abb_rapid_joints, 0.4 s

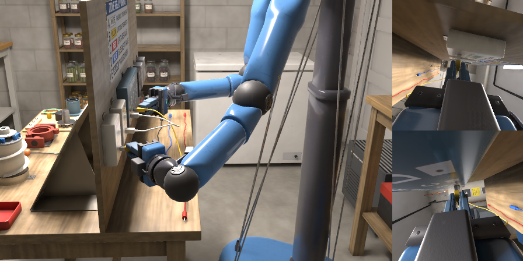R joints -20 2 87 91 -44 -1, 523 109 194, 44 90 0, 0 0 -100, 12. L joints 53 32 44 85 -109 -15, 518 448 193, 55 -83 -1, 1 0 100, 12. Torso joints 772. Base. Camera 385 1402 601, -2 -94 -35, -100 2 1
T_ROB_R: MoveAbsJ [-19.7,2.0,87.2,91.1,-44.3,-1.3], vmax, fine, tool0;
T_ROB_R: g_MoveTo 11.8;
T_ROB_L: MoveAbsJ [53.1,32.2,43.5,84.7,-108.8,-14.8], vmax, fine, tool0;
T_ROB_L: g_MoveTo 11.7;
Set_torso [772.3];
Set_base [0.0,0.0,0.0];

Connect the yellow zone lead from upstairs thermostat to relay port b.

T_ROB_R: MoveAbsJ [-19.3,3.8,85.0,91.4,-44.8,-1.7], vmax, fine, tool0;
T_ROB_R: g_MoveTo 0.0;
T_ROB_L: MoveAbsJ [52.1,34.2,40.0,84.4,-107.7,-16.2], vmax, fine, tool0;
T_ROB_L: g_MoveTo 0.0;
Set_base [-0.1,-0.1,0.0];
